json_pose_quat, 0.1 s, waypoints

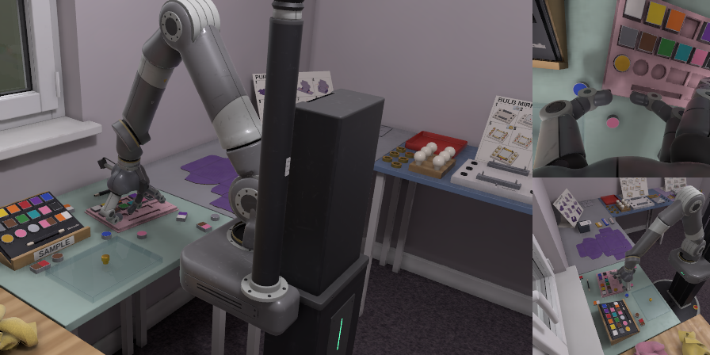R 558 -51 38, 21 -7 -97, 6 -99 8, 26, tips 0 -26 158, 30 124 158, 0 24 160, -30 124 157. Base. Camera -504 877 756, 50 -78 -39, -83 -56 7
{"arm": {"position": [0.558, -0.051, 0.038], "rotation": [0.038, 0.993, 0.034, 0.105], "gripper": 0.026, "thumb": [0.000, -0.026, 0.158], "index": [0.030, 0.124, 0.158], "middle": [0.000, 0.024, 0.160], "ring": [-0.030, 0.124, 0.157]}, "base": [0.000, 0.000, 0.000]}

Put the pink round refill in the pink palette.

{"arm": {"position": [0.537, -0.050, 0.040], "rotation": [0.043, 0.998, -0.020, 0.041], "index": [0.030, 0.125, 0.157], "middle": [0.000, 0.023, 0.160], "ring": [-0.030, 0.125, 0.157]}}
